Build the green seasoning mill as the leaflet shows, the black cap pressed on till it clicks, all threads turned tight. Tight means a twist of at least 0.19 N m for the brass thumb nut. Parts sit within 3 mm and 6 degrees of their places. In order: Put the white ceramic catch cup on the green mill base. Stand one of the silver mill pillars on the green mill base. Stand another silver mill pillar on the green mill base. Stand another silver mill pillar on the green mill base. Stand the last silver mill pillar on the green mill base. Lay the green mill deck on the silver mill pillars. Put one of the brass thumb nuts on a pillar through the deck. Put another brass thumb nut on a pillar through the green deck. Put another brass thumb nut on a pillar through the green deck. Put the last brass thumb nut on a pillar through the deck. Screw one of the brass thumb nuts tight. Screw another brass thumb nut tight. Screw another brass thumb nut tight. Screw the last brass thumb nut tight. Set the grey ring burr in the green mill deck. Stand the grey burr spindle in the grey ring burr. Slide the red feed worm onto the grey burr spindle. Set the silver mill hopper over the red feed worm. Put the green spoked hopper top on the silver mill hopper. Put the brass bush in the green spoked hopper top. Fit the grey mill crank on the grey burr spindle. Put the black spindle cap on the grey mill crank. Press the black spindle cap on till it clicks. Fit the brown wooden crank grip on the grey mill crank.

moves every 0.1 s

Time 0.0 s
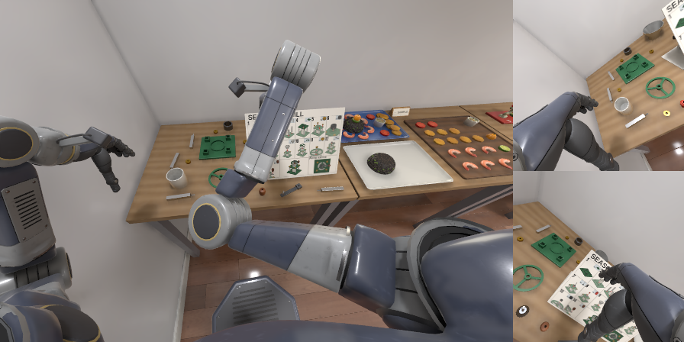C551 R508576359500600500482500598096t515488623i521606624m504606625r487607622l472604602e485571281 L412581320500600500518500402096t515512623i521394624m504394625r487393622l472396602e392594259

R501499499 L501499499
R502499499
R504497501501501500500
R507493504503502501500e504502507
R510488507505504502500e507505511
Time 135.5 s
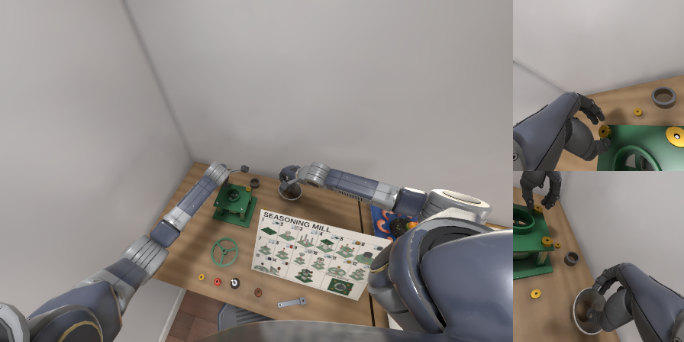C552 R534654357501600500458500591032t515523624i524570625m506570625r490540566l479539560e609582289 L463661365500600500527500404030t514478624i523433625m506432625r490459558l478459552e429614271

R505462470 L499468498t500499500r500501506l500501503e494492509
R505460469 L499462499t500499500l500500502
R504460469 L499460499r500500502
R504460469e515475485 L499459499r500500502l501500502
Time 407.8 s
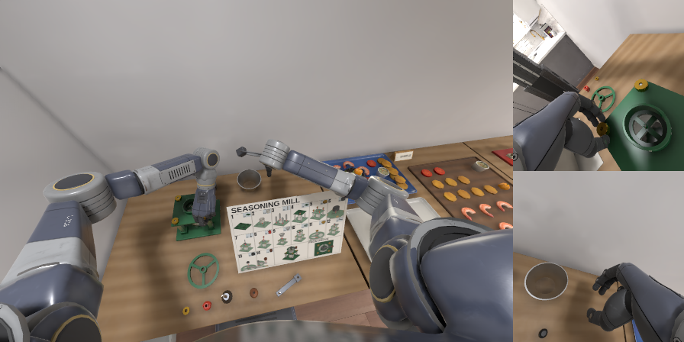C552 R514628358500600500519500598032t515523624i524570625m506570626r490540566l479539560e582593307 L452649317500600500509500600023t515474625i524435625m506435626r490457556l478459551e408575292

L500500499500469500500r500500503l500500503
L499500499500457500500r500501503l500501503e478510479
L499500499500452499500i500499500r500502507l501502506
L499499499501451500500t500500499r500501504l500501503e473513468
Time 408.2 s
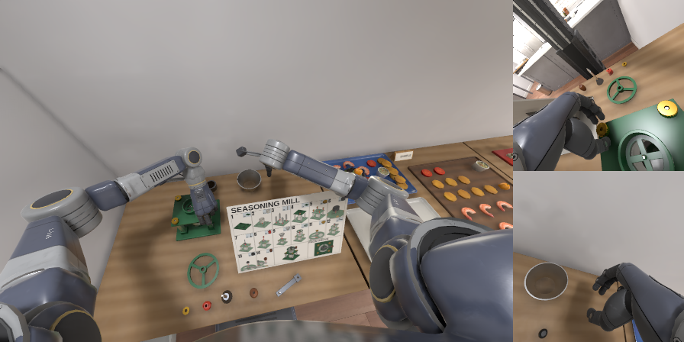C552 R514628358500600500519500598032t515523624i524570625m506570626r490540566l479539560e582593306 L451649317500600500452500588030t515476625i524431625m506431626r490459560l478460554e399579283

L500499499501451500500m501500500r499500504l500500503
L500499499500452500500r500500502l500500502e475513459
L501499499500452500500r500500502
L501500499500451500500r500500502e481511455
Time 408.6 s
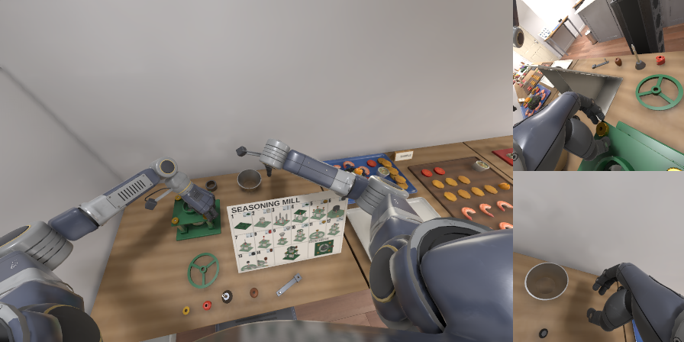C552 R514628358500600500519500598032t515523624i524570625m506570626r490540566l479539560e583593307 L452649317499600500405499533030t515476624i524431625m507431626r490459564l478460558e389585265

L500500499500451500500t500500501r500500502l501500501
L500500499500451500500r500501501e488507457
L501499499501453500500r500501501
L501499498501455500500l500501501
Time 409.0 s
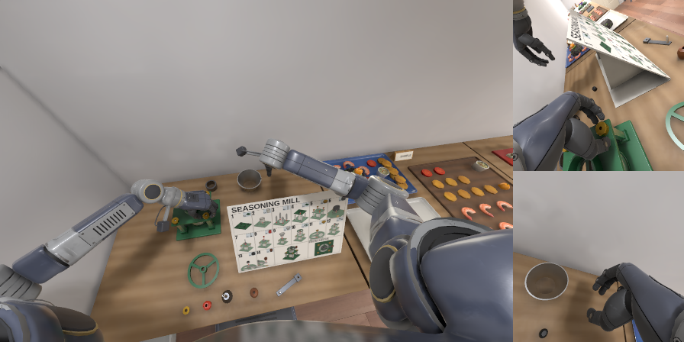C551 R514628358500600500519500598032t515523624i524570625m506570626r490540566l479539560e583593307 L451649318499600500408499461030t515476625i524431625m507431626r490460566l479460559e384588247

L501499498500456499500
L502500499500457499500e515528472
L501500500500457500500
L500500500500455501500
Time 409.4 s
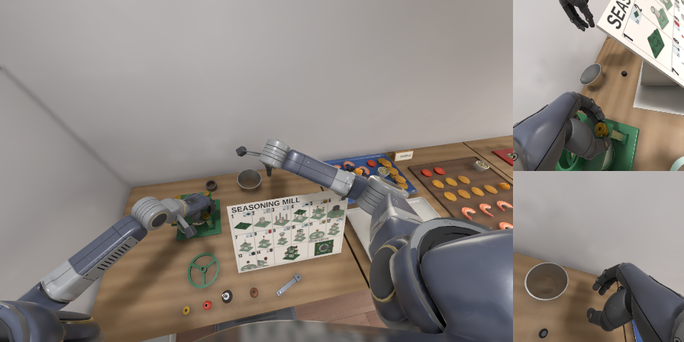C551 R514628358500600500519500598032t515523624i524570625m506570626r490540566l479539560e583593307 L452649317501600500451500413030t515476625i524431625m507431626r490460566l478461560e390599234

L499500500500452501500
L499499500500451501500
L499499499500460501500
L500500498500479501500
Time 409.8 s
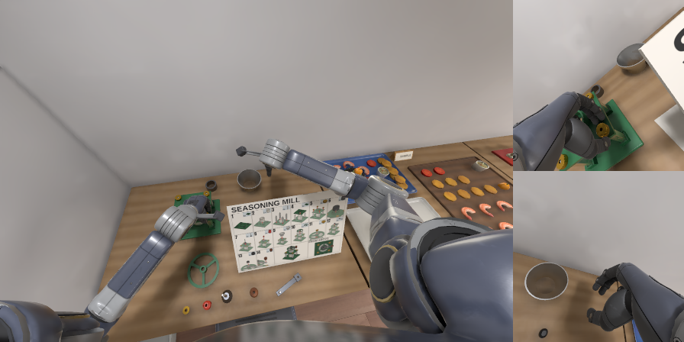C551 R514628358500600500519500598032t515523624i524570625m506570626r490540566l479539560e582593307 L452648318501600501516501401030t515476625i524431625m507431626r490460566l478461560e411617229

L499502498499494501500
hold
hold
hold
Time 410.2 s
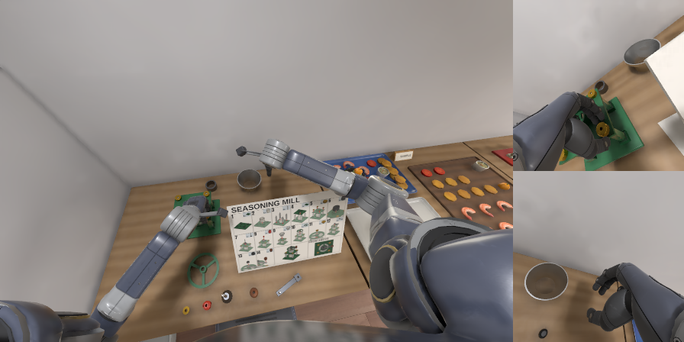C551 R514628358500600500519500598032t515523624i524570625m506570626r490540566l479539560e582593307 L451649318500600500521500402030t515476625i524431625m507431626r490460566l478461560e413618229

L501500499t500495500i500503500m500504500
Lt500494500i500505500m500506500
L500500500t500494500
Lt500494500i500505500m500506500
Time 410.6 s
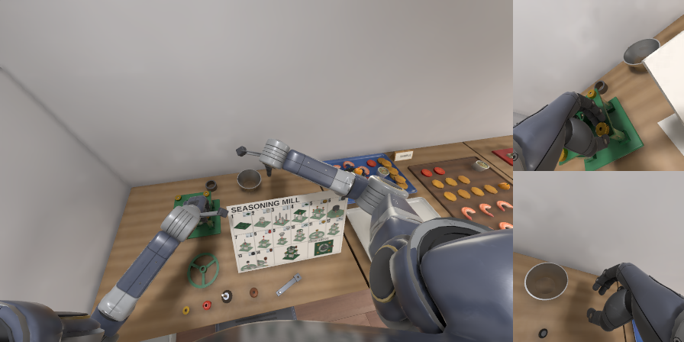C551 R514628358500600500519500598032t515523624i524570625m506570626r490540566l479539560e582593307 L451649318500600500521500402022t515472625i524435625m507436626r490460566l478461560e413618229

L500500499500501500500t500499499i500505500m500506499
L500501499500502500500i500505500m500501499
L500501499500508500500t500496499i500501500m500502499
L500500499500517500500t500488498i499502499m499504499r500500499l500499499
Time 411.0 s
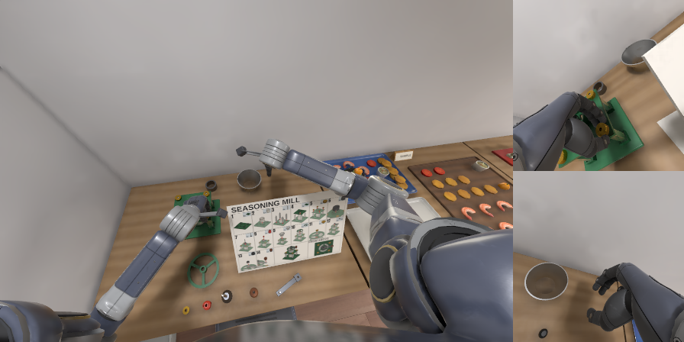C551 R514628358500600500519500598032t515523624i524570625m506570626r490540566l479539560e582593307 L452649318500600500518500402020t516473625i524439626m507437625r490460566l478461560e412617229

L500500499500531500500t500483496i499504498m499507498r500500497l501500497
L500500499500543500500i499505498
L500501499500546500500t500483495i499506498m500508497r500500497l501499497e450454518
L500500499500546499500t500482495i498507498m500509497r500500497l501499497
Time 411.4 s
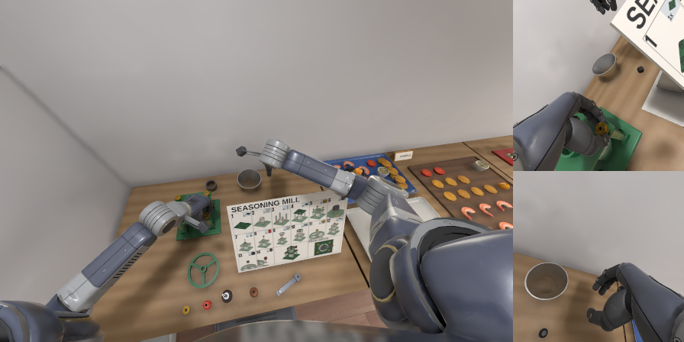C551 R514628358500600500519500598032t515523624i524570625m506570626r490540566l479539560e582593307 L452649318499600500460499409017t516470625i524438625m506438626r490460563l479461557e393603233

L500500499500544499500r500500497e466451532
L500500500500543500500r500500497l500500498e481463533
L500500500500543500500m500509496r500500497l500500498
L501500500500545499500
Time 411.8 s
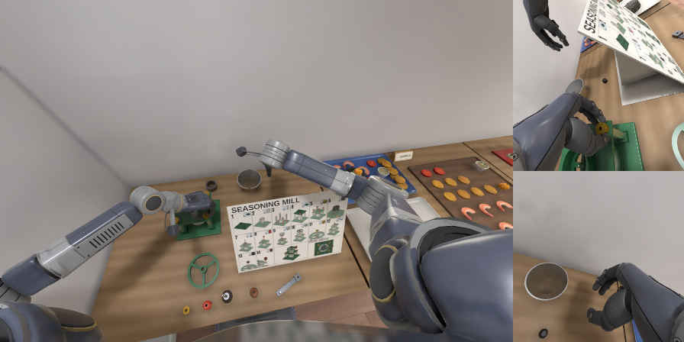C551 R514628358500600500519500598032t515523624i524570625m506570626r490540566l479539560e582593307 L451650318499600500412499452017t516470625i523438625m506438626r490460560l479460554e383586246

L501500500500547499500i499508497r500499497l500499498
L501500499500549499500
L501500499500550500500
L501499499500550500500t498482495r499499499l500499499e521489550
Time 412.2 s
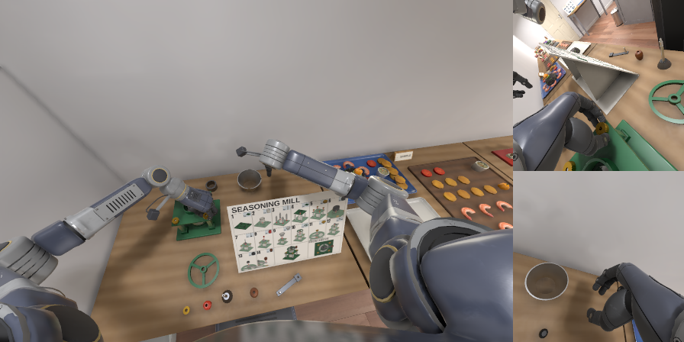C551 R514628358500600500519500598032t515523624i524570625m506570626r490540566l479539560e583593307 L452650318500600500402499522017t517470625i524438625m506438626r490459557l479459552e388584263

L501499499499550500500
L502500499499550500500
L502499499500550500500i499508498r500498499e530487542
L501499498500550500500
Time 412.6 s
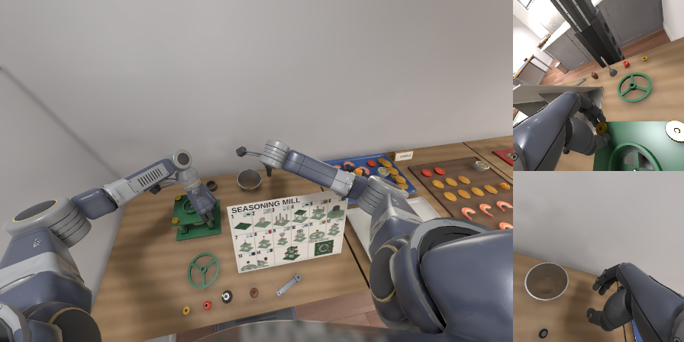C552 R514628358500600500519500598032t515523624i524570625m506570626r490540566l479539560e583593307 L452649318500600501443500582017t516470625i524438625m506438626r490458556l478458551e398578282

L501499498500549501500e531487533
L501499498499549501500
L501499498499541501500
L501499498500522501500
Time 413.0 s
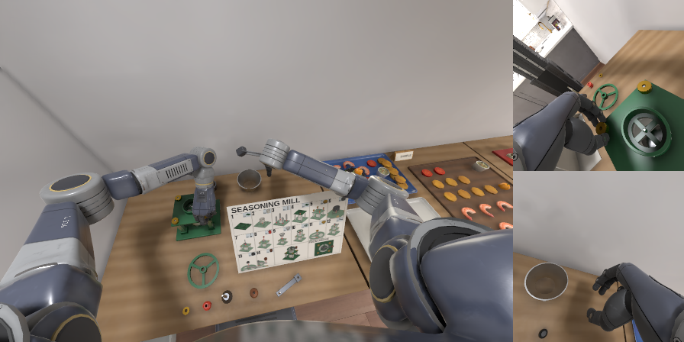C552 R514628358500600500519500598032t515523624i524570625m506570626r490540566l479539560e582593307 L451649318500600500508500600017t516470625i524438626m506437626r490457556l478458551e408574293

hold
hold
L501499498499500500500t498486496i499507498m500508497
L501499497t499495499i499502499m500503499e502498502
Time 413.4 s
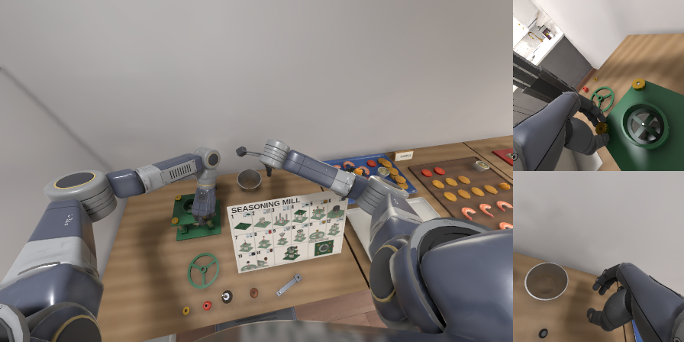C552 R514628358500600500519500598032t515523624i524570625m506570626r490540566l479539560e583593307 L452649318500600500514500599017t516470625i524438625m506437626r490457556l478458551e410574293

Lt500501500i500499500m500499500
L501499497500498500500t500502500i500497500m500498500
L501499497500491500500t500502500i500496500m500497500
L501499498500483500500t500503500i500496500m500496500
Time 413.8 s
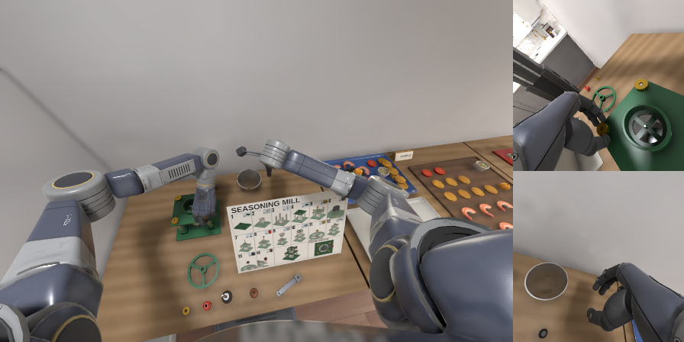C552 R514628358500600500519500598032t515523624i524570625m506570626r490540566l479539560e582593307 L452649317500600500508500600023t516473626i524436625m507435626r490457556l478458551e408574293

L500500498500469500500t499505499i500495500m500495500r500501502l500501503e486507488
L499500499500457500500r500502506
L499499499500452500500t499501499r500501504l501502506
L499500498500452500500i499499500r500501503e473512468
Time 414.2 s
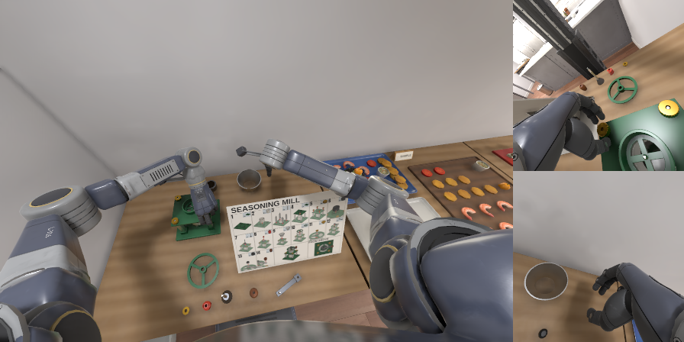C552 R514628358500600500519500598032t515523624i524570625m506570626r490540566l479539560e582593307 L452649317500600500452500588032t515478625i524431625m507431626r490459560l478460555e399578284

L500500499500452501500r500502504l500500503
L500499499500451501500t500499500l500500502e474511460
L501499499500451500500r500501503l500500502
L500499499501451500500r500500502e480510455
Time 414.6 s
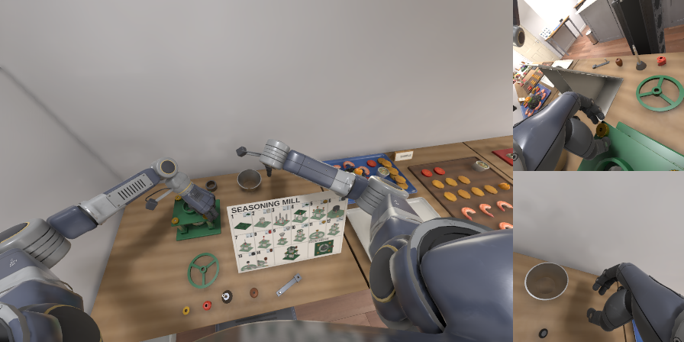C552 R514628358500600500519500598032t515523624i524570625m506570626r490540566l479539560e583593307 L452649317500600499405500532031t515476624i523430625m507430626r490461564l478460558e389583266

L500500499500451500500
L500500499500452500500r500499501e487504460
L501500499500455500500
L501499499500458501500
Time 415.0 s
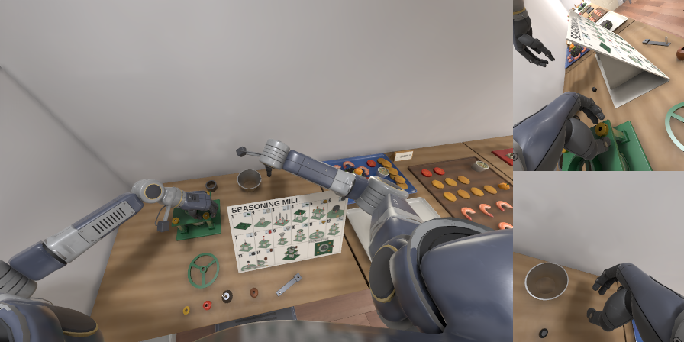C551 R514628358500600500519500598032t515523624i524570625m506570626r490540566l479539560e583593307 L452650318500600499408499462031t515476624i523430625m507430626r490460566l478460559e383585249

L501499499500459500500
L501499499500459500500e509523474
L501500499500459500500
L501500499501456501500
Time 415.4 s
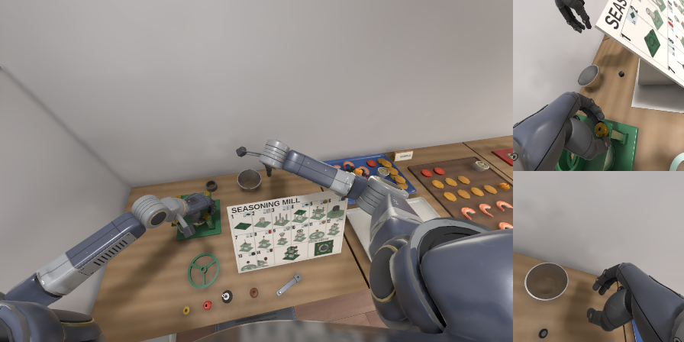C551 R514628358500600500519500598032t515523624i524570625m506570626r490540566l479539560e583593307 L452650317501600499447499415031t515476624i523430625m507430626r490460566l478460559e387595237

L500500500500453501500
L499499500500451501500
L499500500500455501500
L499500499500473501500
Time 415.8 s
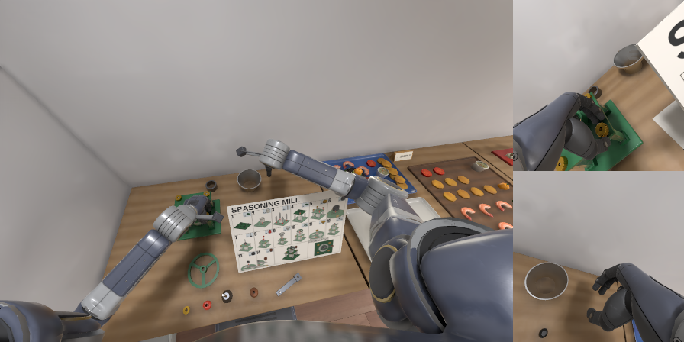C551 R514628358500600500519500598032t515523624i524570625m506570626r490540566l479539560e582593307 L452649318501600500513500401031t515476624i523430625m507430626r490460566l478460559e408615230

hold
L499502498499499501500
L499501498499500501500
hold
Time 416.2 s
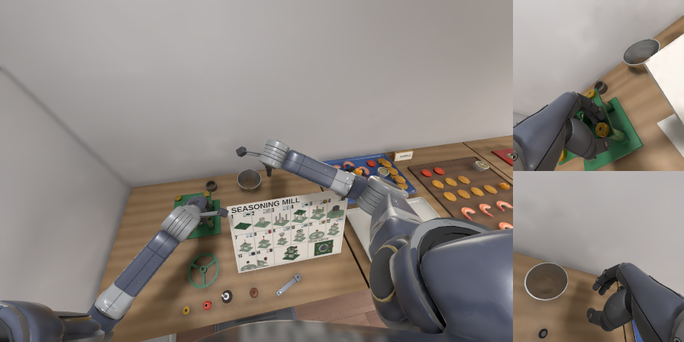C551 R514628358500600500519500598032t515523624i524570625m506570626r490540566l479539560e582593307 L452649318501600500521500402031t515476624i523430625m507430626r490460566l478460559e411617230

hold
L500501499t500495500i500505500m500506499
hold
L500501499t500495500i500505500m500506500
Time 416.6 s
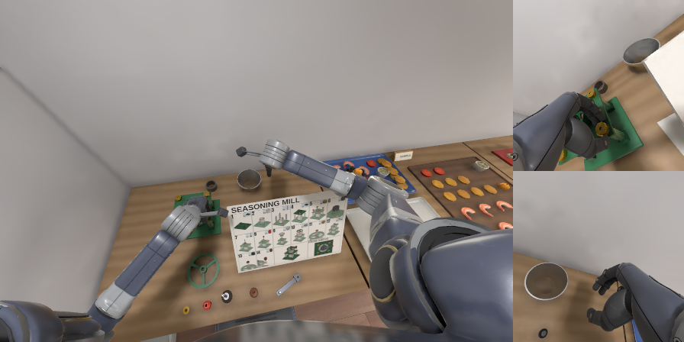C551 R514628358500600500519500598032t515523624i524570625m506570626r490540566l479539560e582593307 L452650318500600500521500402026t515474624i523433626m507433625r490460566l478460559e411617231

L499501499500501500500t500495500i500506500m500505500
Lt500501500i500505500m499500500
L500500499500502500500t500501500i500503500
L500500499500508500500t500493498i500502499m500504499
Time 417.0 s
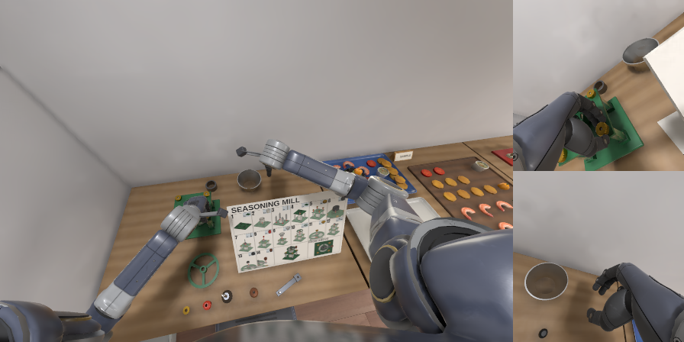C551 R514628358500600500519500598032t515523624i524570625m506570626r490540566l479539560e582593307 L451650318500600499519500402021t515473625i524437626m506436625r490460566l478460559e410617230

L500500499500517500500t501487497i499504498m500507498r500500497l501500498
L500500499500531500500t500491498i499502499m500504499
L500500498500542500500t500491498i499504499m500504499r500500497l501500497
L501500498500545499500t500489497m500505498r500500497
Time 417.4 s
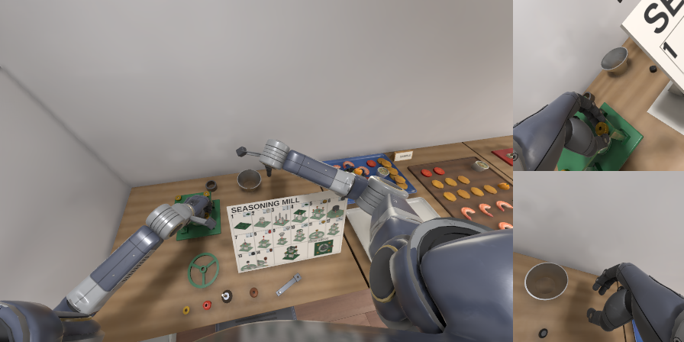C551 R514628358500600500519500598032t515523624i524570625m506570626r490540566l479539560e582593307 L451650318499600499476499403018t516470624i523437626m506437625r490460563l479460557e395605232

L501500499500544499500t500488497i499507498m500506498l500500498
L501500499500542499500t500487496m500507497r500500497l500500498
L500500499500540499500t500485496i499508498m500508497r500500497l500500498e481457534
L500500499500540500500l500499498
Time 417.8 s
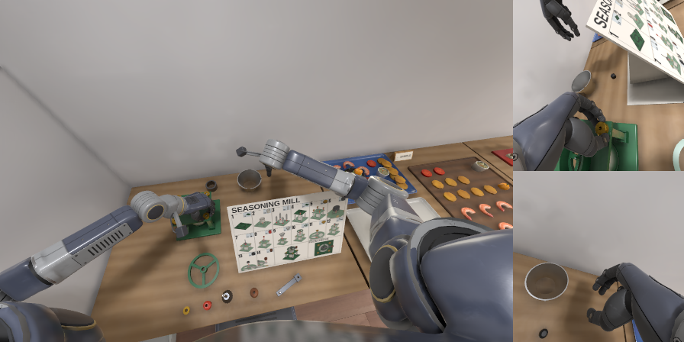C551 R514628358500600500519500598032t515523624i524570625m506570626r490540566l479539560e583593307 L452650318499600499423499436018t516470624i523437626m506438625r490460560l479460554e381583245

L501499499500541500500i499508497r500499497l500499498
L501499499500543499500t499485495l500499498
L501500499500546499500
L501499499500548500500
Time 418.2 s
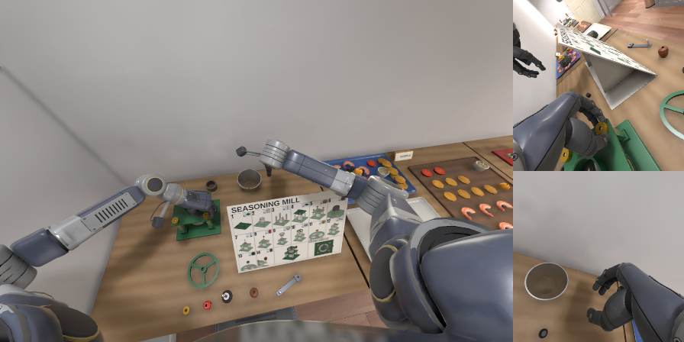C551 R514628358500600500519500598032t515523624i524570625m506570626r490540566l479539560e582593307 L451650318499600500400499495017t517470624i524437625m506438625r490459557l478459552e384581258

L501499498499549500500i499508498r499499499l500499499e521494546
L501499498499549500500
L501499498500550500500e528490546
L501499498500550500500t498485496r500498499
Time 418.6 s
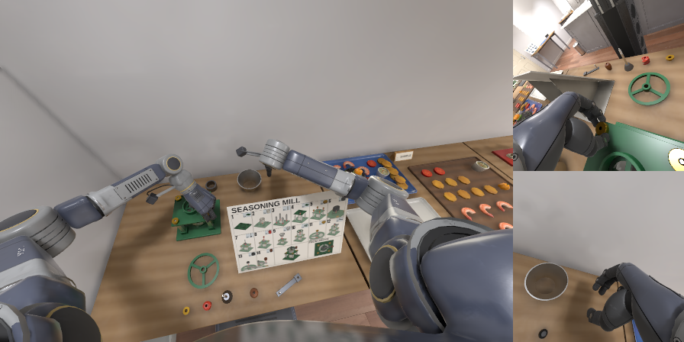C552 R514628358500600500519500598032t515523624i524570625m506570626r490540566l479539560e582593307 L452650317500600500423500564017t517470624i524437625m506438625r490458556l478458551e393578276

L501499498500549500500e532489539
L501499498500549501500
L501499498500549501500e532488530
L501499498500547501500
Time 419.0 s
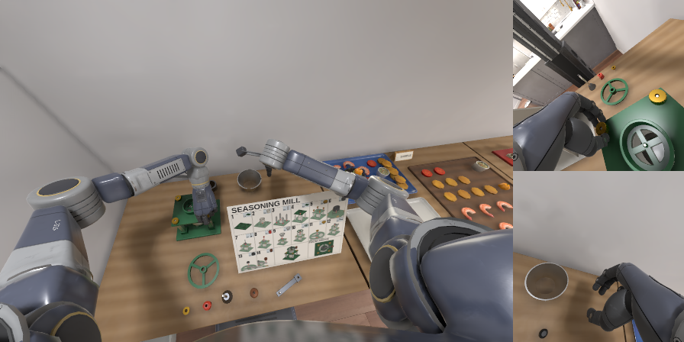C552 R514628358500600500519500598032t515523624i524570625m506570626r490540566l479539560e583593307 L452650317500600500486500599018t516470625i524438625m506438625r490457556l478458551e406573291

L501499498500531501500
L500499498500512500500
hold
hold
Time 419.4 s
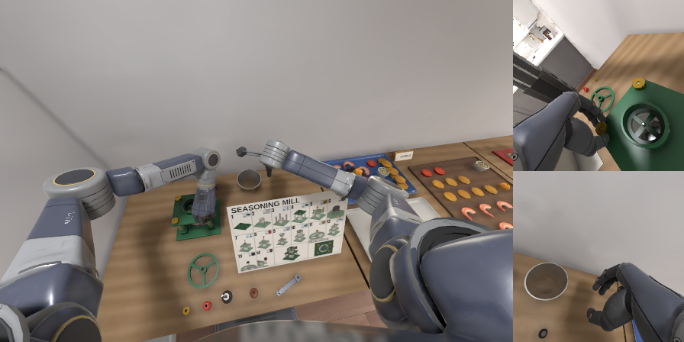C552 R514628358500600500519500598032t515523624i524570625m506570626r490540566l479539560e582593306 L451650317500600500514500599018t516470625i524438625m506438625r490457556l478458551e409572294

L501499498500500501500t499488496i499506498m499506497
L501498498t500495499i500502499m500502499
Lt500501500i500499500m500499500
L501498498501498500500t500502500i500498500m500498500
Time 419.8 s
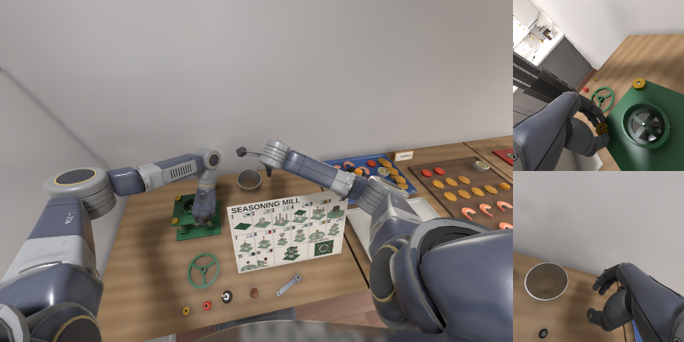C552 R514628358500600500519500598032t515523624i524570625m506570626r490540566l479539560e583593306 L452650317500600500514500599019t516471625i524437625m506437625r490457556l478458551e410572294

L501498498501491500500t500503500i500497500m500497500
L500499498500482500500t500503500i500496500m500496500e493502495
L499500499500469500500t499504500i500495500m500495500r500501502l500500502
L499500499500458500500r500502506l501502505e477509480
